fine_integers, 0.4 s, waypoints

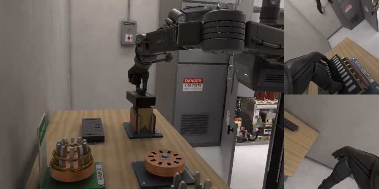R 466 -326 1130, 0 0 -100, 100 0 0, 81, tips 13 -10 103, 18 89 104, 3 90 105, -11 90 102, -24 88 86. L 509 87 1013, 0 0 -100, -39 92 0, 37, tips 13 -6 105, 13 -74 106, 6 -38 53, -9 -36 47, -18 -35 43. Base. Camera 451 1049 1220, 5 -97 -22, -100 -6 4
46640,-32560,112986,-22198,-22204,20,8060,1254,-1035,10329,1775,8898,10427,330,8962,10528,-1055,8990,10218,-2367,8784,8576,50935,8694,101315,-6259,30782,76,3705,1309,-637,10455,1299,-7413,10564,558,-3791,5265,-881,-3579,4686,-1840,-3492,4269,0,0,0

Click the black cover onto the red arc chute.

46590,-32521,113015,-22203,-22210,7,8060,1252,-1034,10330,1776,8897,10428,330,8961,10529,-1056,8989,10218,-2368,8783,8577,49865,6621,100715,-4417,31136,-53,2189,1348,-1721,10473,1356,-6272,10563,558,-3793,5257,-898,-3598,4659,-1783,-3399,4353,-17,23,1
